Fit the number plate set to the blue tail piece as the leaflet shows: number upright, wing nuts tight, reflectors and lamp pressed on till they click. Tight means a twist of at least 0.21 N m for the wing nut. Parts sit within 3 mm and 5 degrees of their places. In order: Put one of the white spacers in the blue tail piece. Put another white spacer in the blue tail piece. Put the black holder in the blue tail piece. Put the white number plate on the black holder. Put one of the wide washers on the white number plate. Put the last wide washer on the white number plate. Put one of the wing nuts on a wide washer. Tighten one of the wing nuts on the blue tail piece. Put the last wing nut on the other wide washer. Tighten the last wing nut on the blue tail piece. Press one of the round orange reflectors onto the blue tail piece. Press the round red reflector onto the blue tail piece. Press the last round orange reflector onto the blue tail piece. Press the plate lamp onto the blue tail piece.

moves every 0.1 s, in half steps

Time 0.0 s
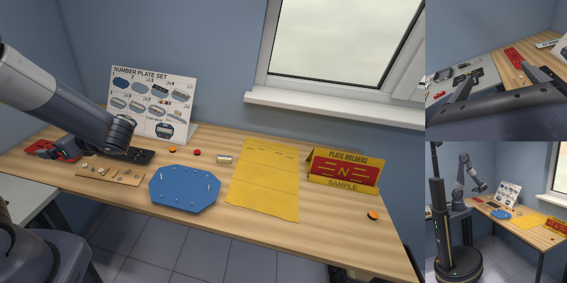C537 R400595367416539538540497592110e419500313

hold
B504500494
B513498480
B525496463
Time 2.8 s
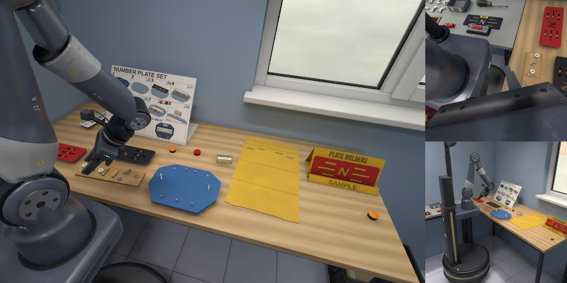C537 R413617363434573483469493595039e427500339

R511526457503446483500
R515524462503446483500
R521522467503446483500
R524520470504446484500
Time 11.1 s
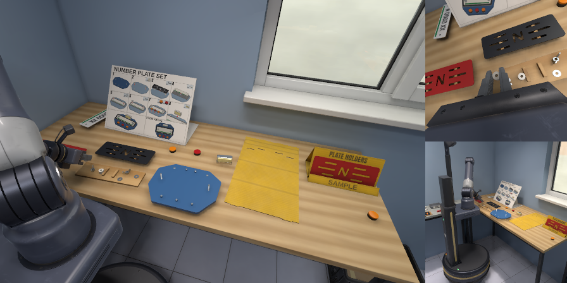C537 R392640402518571568597500475016e382514362

R610446475500544500500
R623458474500552500500
R628472471500556500500
R630488469500558497500
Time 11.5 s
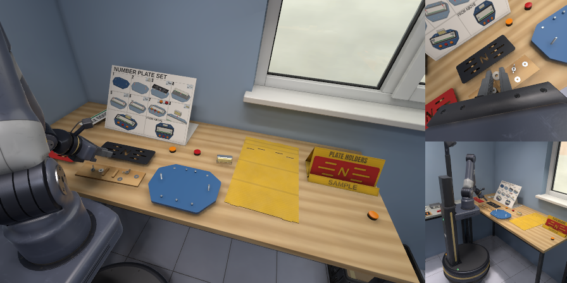C537 R417631397540571557581501442016e398505354

R631498471500558497500
R628510471500554500500
R624516472500550500500
R608520474499540499500
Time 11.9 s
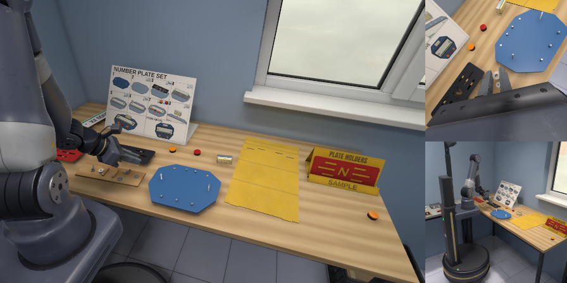C537 R444632390560571537552501414016e410506359

R592522477500530497500
R570518485501520499500
R554514488500512500500
R530508492500506500500
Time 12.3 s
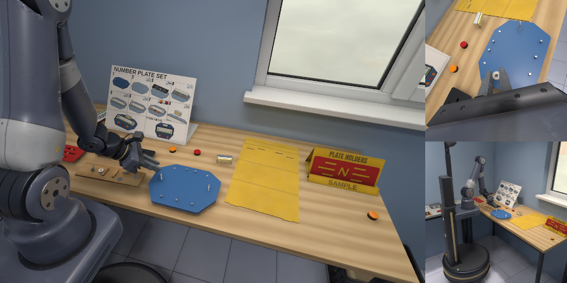C537 R461636386565571526537500407016e422510366

hold
R501500499
hold
hold
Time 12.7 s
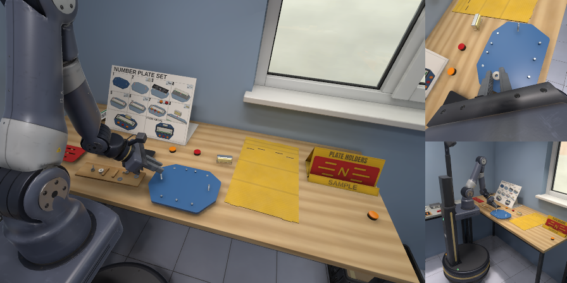C537 R462636386565571526536500407016e423510366

R500500500
hold
hold
R499500501
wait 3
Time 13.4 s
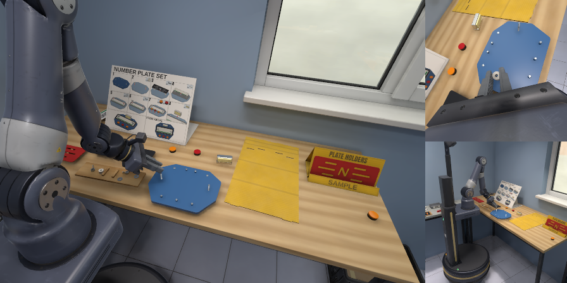C537 R461637387565571526536500407016e422510367

R501510501
R502522507
R503522508
R503516506
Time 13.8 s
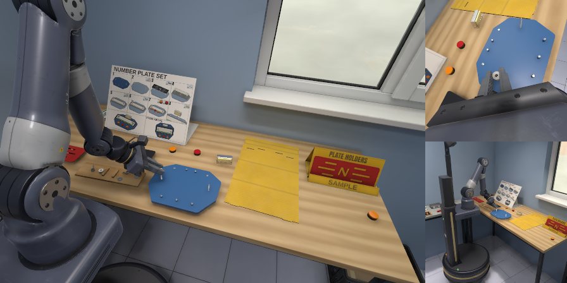C537 R462641388565571525536500407016e423514372

R501510501
hold
hold
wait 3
R500498497
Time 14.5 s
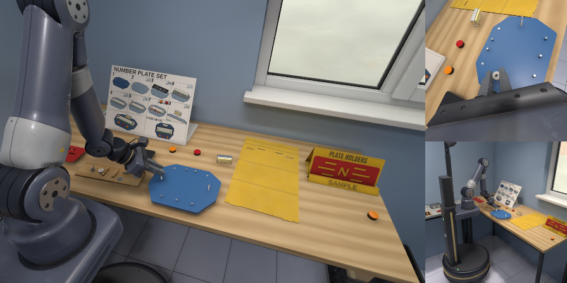C537 R462641388565571526536500407016e424515374

hold
hold
hold
R501502499
R501506501
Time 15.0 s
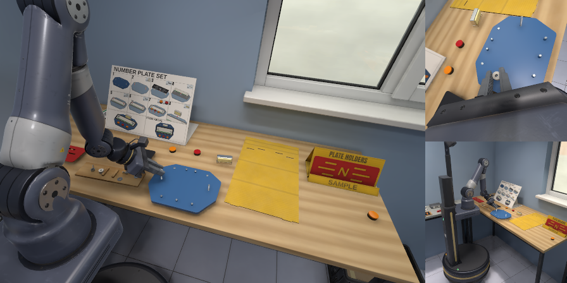C537 R462642388565571526536500407016e424515374

R501508501
R500510500
R501510499
R501510499
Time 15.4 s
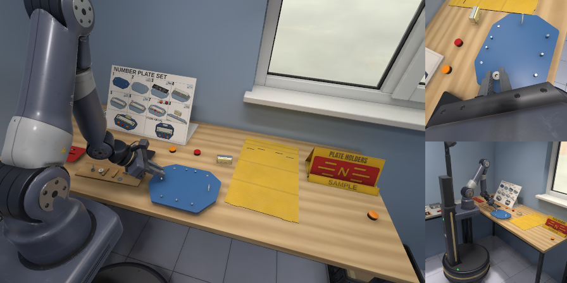C537 R462644388565571526536500407016e424517376

R501508499
R499510499
R499510499
R500510500
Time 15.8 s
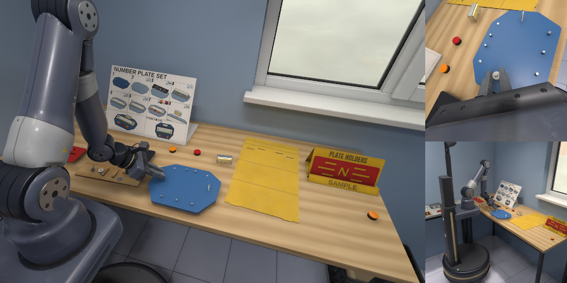C537 R462646388565571526536500407016e425520379

R501510499
R501510499
R501508499
R501508499
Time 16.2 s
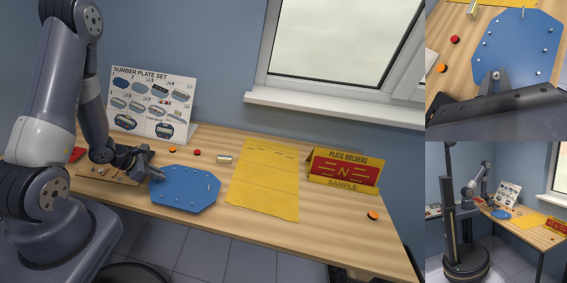C537 R462648388565571526536500407016e426522382

R500508500
hold
hold
hold
R501500499500500500500
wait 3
R500500500500500500511
